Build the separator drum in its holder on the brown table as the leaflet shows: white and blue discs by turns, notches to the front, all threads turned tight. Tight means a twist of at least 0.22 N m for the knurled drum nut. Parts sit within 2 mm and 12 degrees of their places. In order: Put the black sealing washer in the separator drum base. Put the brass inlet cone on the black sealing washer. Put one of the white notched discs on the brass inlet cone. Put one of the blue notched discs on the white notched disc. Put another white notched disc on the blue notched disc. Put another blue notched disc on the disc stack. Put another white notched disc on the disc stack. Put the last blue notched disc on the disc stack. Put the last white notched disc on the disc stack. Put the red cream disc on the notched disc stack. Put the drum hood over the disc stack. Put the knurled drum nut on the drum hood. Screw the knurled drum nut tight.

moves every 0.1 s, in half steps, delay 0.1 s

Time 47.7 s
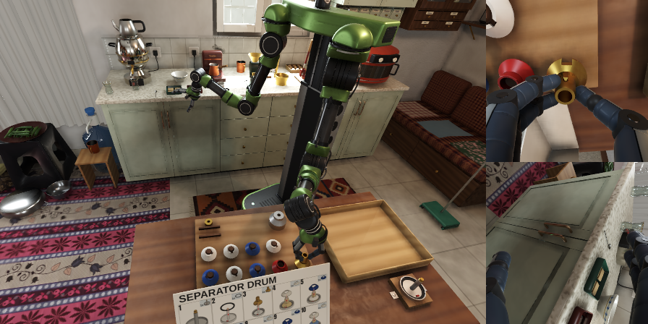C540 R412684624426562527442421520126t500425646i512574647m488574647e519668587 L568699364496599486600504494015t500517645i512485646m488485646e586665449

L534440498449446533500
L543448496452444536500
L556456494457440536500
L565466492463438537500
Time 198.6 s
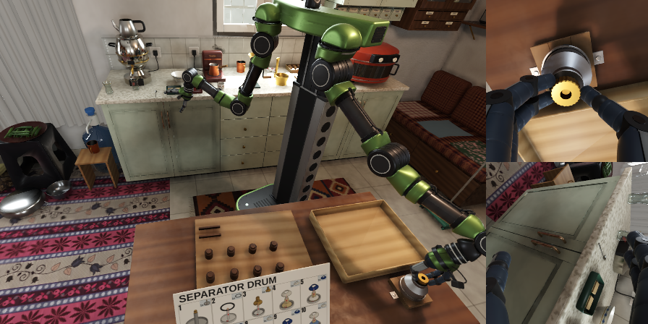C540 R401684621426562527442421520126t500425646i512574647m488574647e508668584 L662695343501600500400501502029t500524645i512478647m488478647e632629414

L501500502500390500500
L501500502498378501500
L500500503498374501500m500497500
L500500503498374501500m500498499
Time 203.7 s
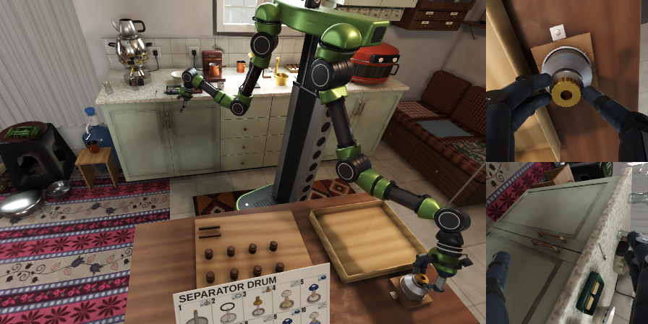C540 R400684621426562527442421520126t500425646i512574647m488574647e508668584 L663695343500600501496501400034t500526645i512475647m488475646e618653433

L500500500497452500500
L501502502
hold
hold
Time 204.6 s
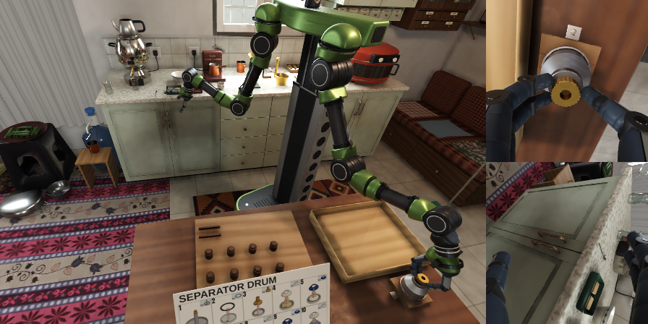C540 R400684621426562527442421520126t500425646i512574647m488574647e508668584 L663695343500600500533500406029t500524645i512478647m488477647e615655434

L501502502501550502500t500498499i500502499m500502499
L501502502501574502500t500494498i500505498m500505499
L500502503500604500500t500491496i500508497m500508497
L500500503498628501500t500490497i500507498m500507498
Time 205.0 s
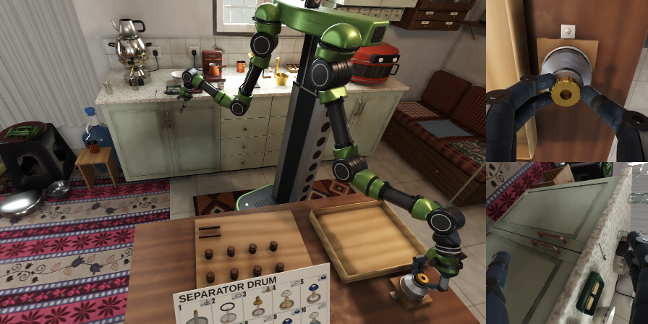C540 R400684621426562527442421520126t500425646i512574647m488574647e508668584 L663695343500600501510501401027t500523645i512479647m488478646e617654433

L500500503498642501500i500507498
L500500503500648503500
L500500503500650503500
L500500503500650503500
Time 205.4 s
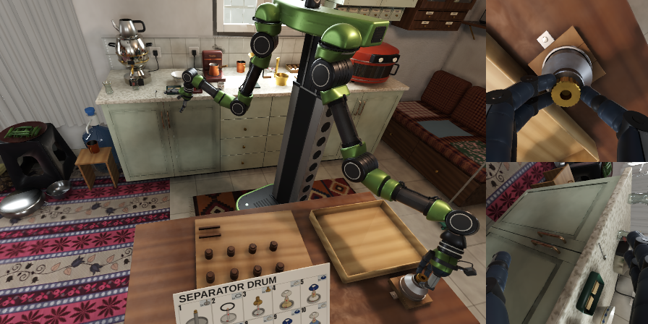C540 R400684621426562527442421520126t500425646i512574647m488574647e508668584 L662696343501600501431501427026t500522645i512480646m488479646e626644425

L500500503500650503500
L501500504501642502500
L499498506502604503500
L498498504502558503500
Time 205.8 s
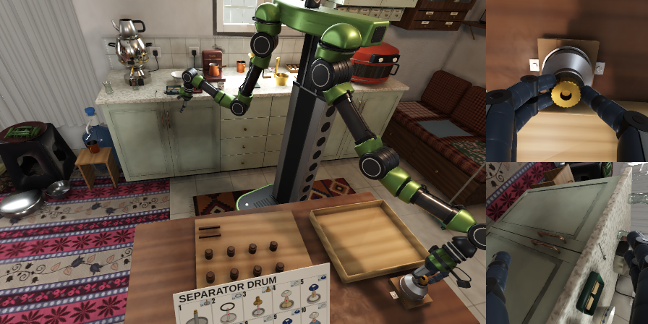C540 R400684622426562527442421520126t500425646i512574647m488574647e508668584 L662696343501600499400501492026t500522645i512480646m488479646e632631416

hold
hold
hold
hold
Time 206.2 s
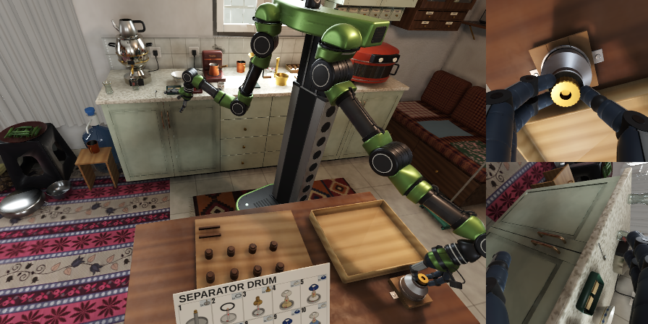C540 R401684621426562527442421520126t500425646i512574647m488574647e508668584 L662696343500600500402500518026t500522645i512479646m488479646e634623411

L502500503499498498500t500496499i500504499m500503499
L502500503499492498500t500501500i500501500m500501500
L502500503499466498500t500502500i500499500m500499500
L501500502500438500500t500503500i500497500m500497500
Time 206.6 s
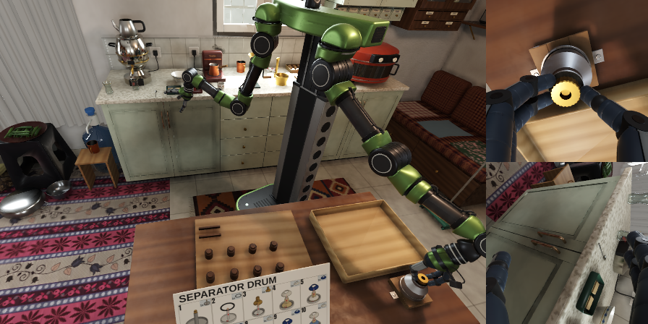C540 R400684621426562527442421520126t500425646i512574647m488574647e508668584 L662695343500600500401500515027t500523645i512479647m488478646e633626412

L501500502500408500500
L501500502500390500500
L501500502498378501500i500498500
L500500500498374501500
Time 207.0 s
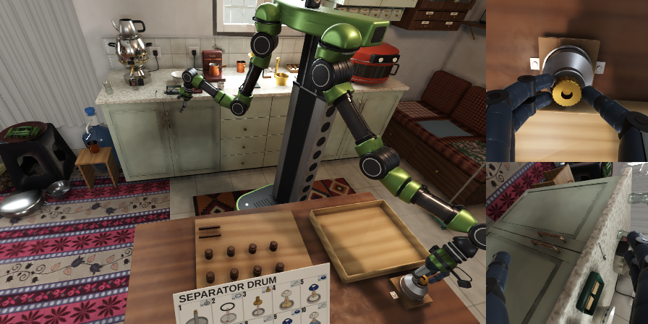C540 R401684621426562527442421520126t500425646i512574647m488574647e508668584 L663695343501600501406501465033t500526645i512476646m488476646e629639421

L501500502497372500500
L500500503497374500500
L500502503497374500500
L498500501497374500500
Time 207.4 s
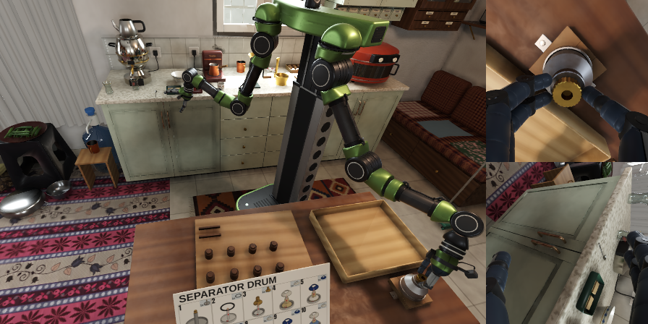C540 R401684621426562527442421520126t500425646i512574647m488574647e508668584 L663695343501600501453501412033t500526645i512475647m488476646e622650430

L500502500497374500500
L503500500497380500500
L502500499497414500500
L503500500499452498500t500501500m500499500
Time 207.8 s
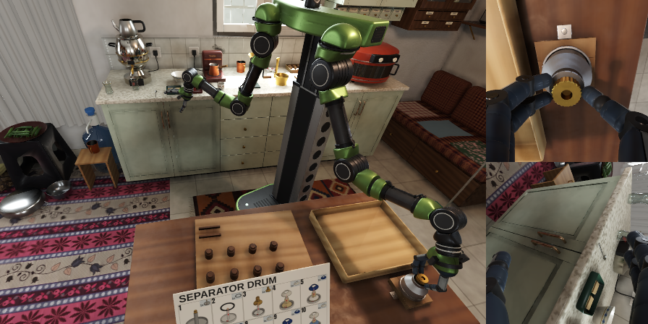C540 R400684621426562527442421520126t500425646i512574647m488574647e508668584 L663695343500600500514500401033t500526645i512475647m488476646e617654433

hold
hold
hold
hold
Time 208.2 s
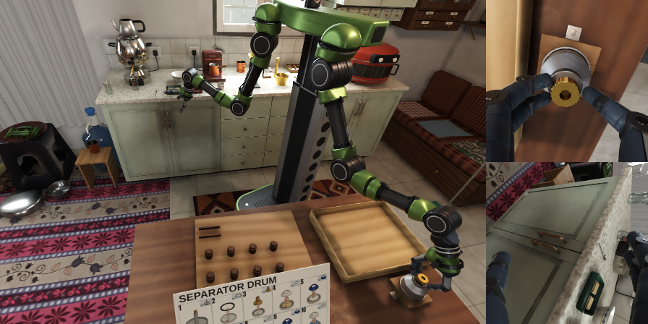C540 R400684621426562527442421520126t500425646i512574647m488574647e508668584 L663695343501600500534500406035t500526645i512475647m488475646e615655434

L498500501500502500500t500496500i500505500m500504500
L498500501501506502500
L498500501501514502500t500496500m500504500
L501502502500526500500t500496500i500502500m500504500
L500502503498548501500t500499500m500501500
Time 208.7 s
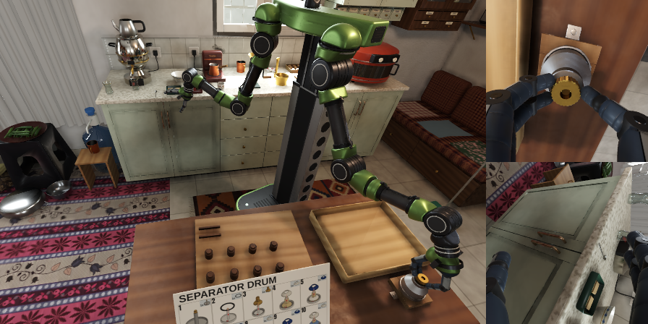C540 R400684621426562527442421520126t500425646i512574647m488574647e508668584 L663695343500600500531500405029t500524645i512478647m488477646e615655433

L500502503498574501500t500496498i500505498m500503499
L500502503501604502500t500492497i500508497m500505498
L500500503500628500500t500493498i500505499m500504499
L501500502498642501500
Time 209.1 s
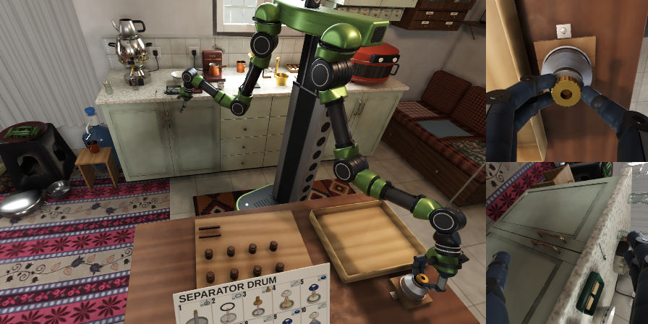C540 R400684621426562527442421520126t500425646i512574647m488574647e508668584 L662696343500600501496501400026t500523645i512480646m488479646e618653433

L500500500498650501500t500493498i500505499m500504499
L501500502500650503500t500492498i500507498m500505499
L500500503500650503500
L500500503500650503500t500491497i500507498m500506498
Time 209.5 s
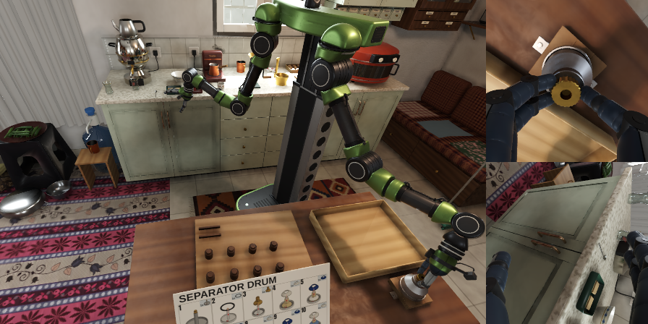C540 R400684622426562527442421520126t500425646i512574647m488574647e508668584 L662696343501600500418501444025t500522645i512480646m488480646e628640422

L500500503500642503500
L498498504502604503500
L498498504502558503500
hold
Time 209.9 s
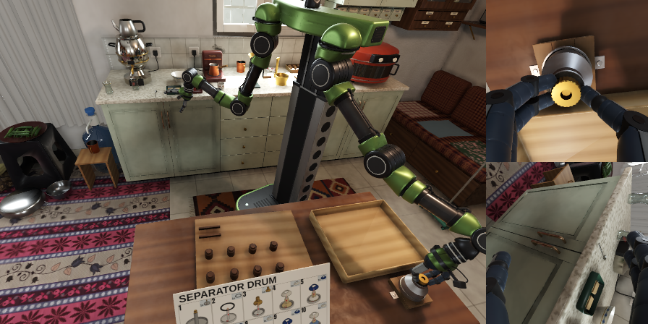C540 R400684621426562527442421520126t500425646i512574647m488574647e508668584 L662696343500600499400500508025t500522645i512480646m488480646e633627413

hold
hold
hold
L500500503500498500500t500496499i500504499m500503499
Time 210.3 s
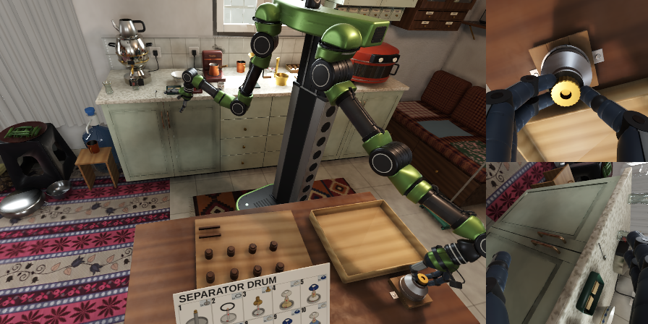C540 R401684621426562527442421520126t500425646i512574647m488574647e507668584 L662696343500600500402500518025t500522645i512480646m488480646e634623411

L500500503500490500500t500501500i500501500m500501500
L501500502500466500500t500502500i500499500m500499500
L501502502500438500500t500503500i500497500m500497500
L501502502500410500500
